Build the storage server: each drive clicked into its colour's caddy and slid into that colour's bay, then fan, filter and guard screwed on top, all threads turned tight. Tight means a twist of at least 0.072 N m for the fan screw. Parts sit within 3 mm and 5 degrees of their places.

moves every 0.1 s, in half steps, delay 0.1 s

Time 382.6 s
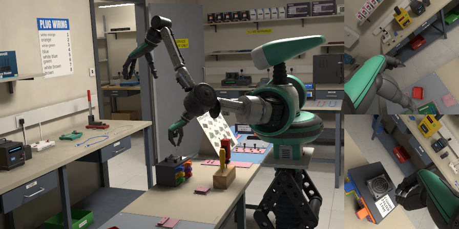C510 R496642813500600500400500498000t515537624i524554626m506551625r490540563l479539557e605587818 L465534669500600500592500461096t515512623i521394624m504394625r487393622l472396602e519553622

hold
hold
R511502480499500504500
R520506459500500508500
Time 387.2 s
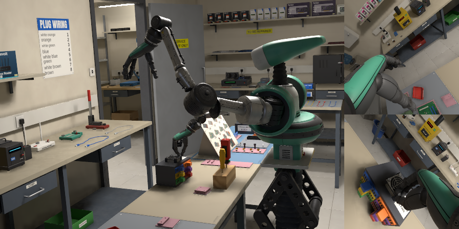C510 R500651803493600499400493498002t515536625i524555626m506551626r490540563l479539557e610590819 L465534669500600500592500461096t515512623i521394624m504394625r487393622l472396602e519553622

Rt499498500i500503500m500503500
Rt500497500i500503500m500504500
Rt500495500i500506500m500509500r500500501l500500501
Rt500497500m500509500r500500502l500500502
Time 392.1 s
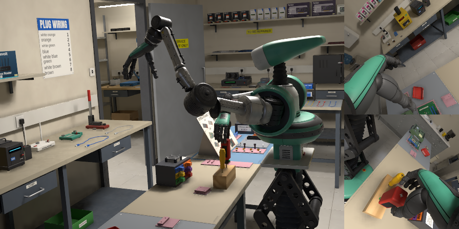C510 R562638795500600500463500407060t515509625i521584625m504584625r488585622l472587609e649575820 L466534669500600500592500461096t515512623i521394624m504394625r487393622l472396602e519553622

R500552500500500500500
R500538500
R500520500
hold
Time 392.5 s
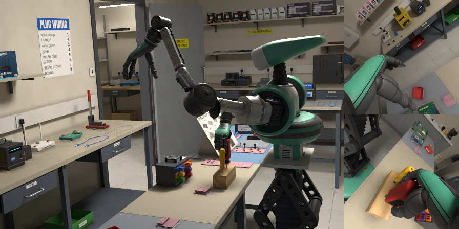C510 R562648795500600500463500407060t515509625i521584625m504584625r488585622l472587609e647577821 L465534669500600500592500461096t515512623i521394624m504394625r487393622l472396602e519553622

R500500500
hold
Rt500502500i500497500m500497500r500498500l500497500
Rt500504500i500495500m500495500r500495500l500494500
Ri500495500m500495500
Rt500504500i500495500m500495500r500495500l500495500
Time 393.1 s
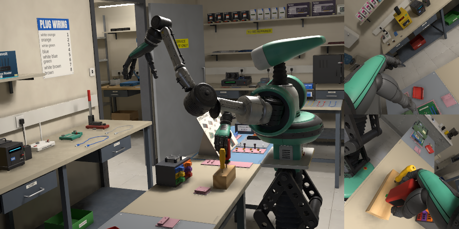C510 R562648795500600500462500407055t515512625i521581625m504581625r488582622l472582609e647577821 L465534669500600500592500461096t515512623i521394624m504394625r487393622l472396602e519553622

Rt500504500i500495500m500495500r500495500l500495500
Rt500504500i500495500m500495500r500495500l500494500
Rt500504500i500495500m500495500r500495500l500495500
Rt500504500i500495500m500495500r500495500l500495500
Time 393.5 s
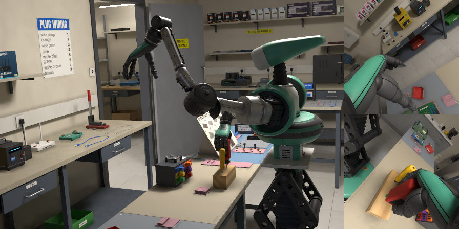C510 R562648795500600500462500407044t515516625i521575625m504575625r488576622l472576609e647577821 L466534669500600500592500461096t515512623i521394624m504394625r487393622l472396602e519553622

Rt499505500i500499500m499500500r500495500l500495500
Rt500501500i500499500m500499500r500494500l500496500
Rt501523494i500488497m500494498
Rt504543483i499476493m501487496
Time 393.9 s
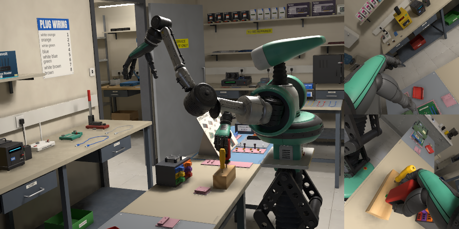C510 R562648795500600500462500407040t515518625i521573626m504573626r488570622l472570609e647577821 L466534669500600500592500461096t515512623i521394624m504394625r487393622l472396602e519553622

Rt507556470i499468488m501482494r500491497
Rt507553471m500482493r500490497
Rt507554470i499465486m500479492l500497500
hold
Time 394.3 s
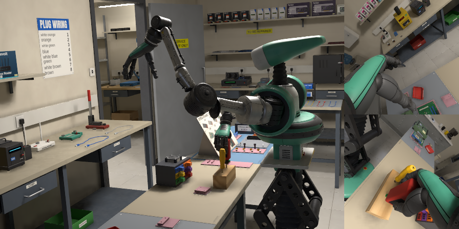C510 R562648795500600500462500407035t517523624i522573625m504573625r487567621l472570609e647577821 L465534669500600500592500461096t515512623i521394624m504394625r487393622l472396602e519553622

hold
hold
R500498500t501553470i503464486m502481493
R500492500
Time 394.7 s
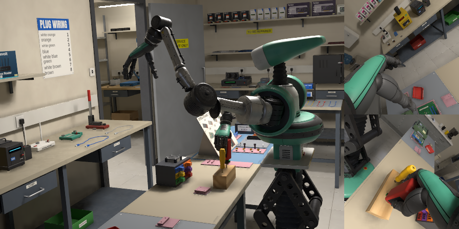C510 R562648795500600500462500407034t521523624i517573625m503571625r487564621l472567609e647577821 L466534669500600500592500461096t515512623i521394624m504394625r487393622l472396602e519553622

R500484500
R500470498
R500454498t500554470r501495499
R500432498
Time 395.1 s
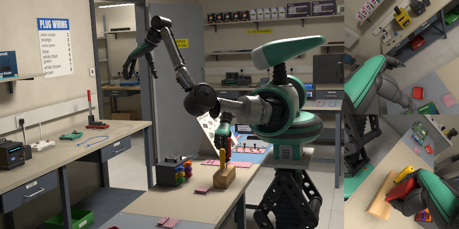C510 R562644795500600500462500407035t519522624i521573625m504571625r487565621l472567609e648575821 L465534670500600500592500461096t515512623i521394624m504394625r487393622l472396602e519553622

R496416499
R480406499500508500500i499465486r502493498
R457400498500516500500
R439400496500522500500e458504513
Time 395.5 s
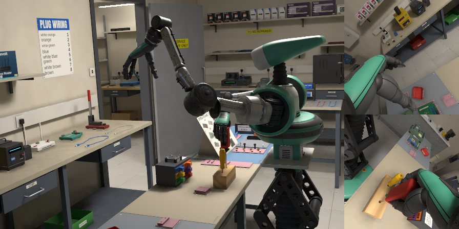C510 R559627795500600500459500409035t517522624i522572625m505572626r487566622l472567609e648574821 L466534669500600500592500461096t515512623i521394624m504394625r487393622l472396602e519553622

R427404495498526500500e443502514
R415412495500528500500e431502513
R409426495500528500500e420502510
R397452494500528502500m499478491
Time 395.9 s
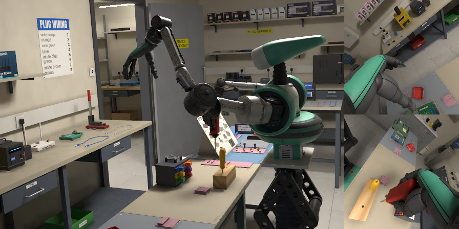C510 R543608794501600500443500418035t513523624i524572625m506573626r488566622l472567609e633574823 L465534670500600500592500461096t515512623i521394624m504394625r487393622l472396602e519553622

R386478494500528502500
R382496493501528502500
R386506494501528502500
R396514496501526502500
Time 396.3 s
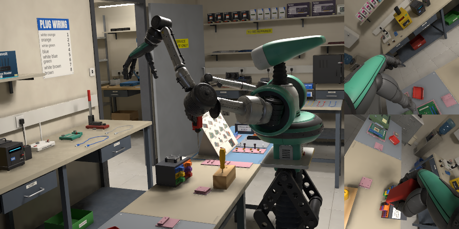C510 R519604792501600500427500431035t513523624i524572625m505573626r488566622l472567609e613576822 L465534670500600500592500461096t515512623i521394624m504394625r487393622l472396602e519553622

R408522497501522502500t508553470m500477491e433502480
R423524496501518502500e443500481
R437520498501516502500e451498482
R453518499500512500500t509554470
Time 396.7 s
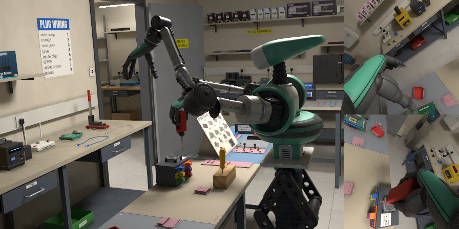C510 R501608791501600500418500443035t513522624i524571625m505573626r488565622l472567609e599576817 L465534669500600500592500461096t515512623i521394624m504394625r487393622l472396602e519553622

R465512500500510502500
R482506500
hold
hold
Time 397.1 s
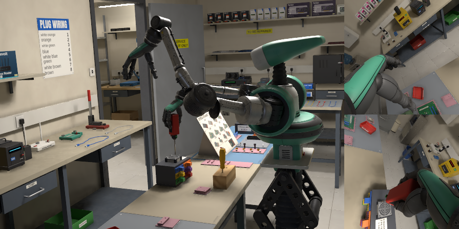C510 R494611791500600499415500448035t513522624i524572625m505573626r488565622l472567609e596577816 L465534670500600500592500461096t515512623i521394624m504394625r487393622l472396602e519553622

R502498500502500500500t510554470
hold
hold
hold
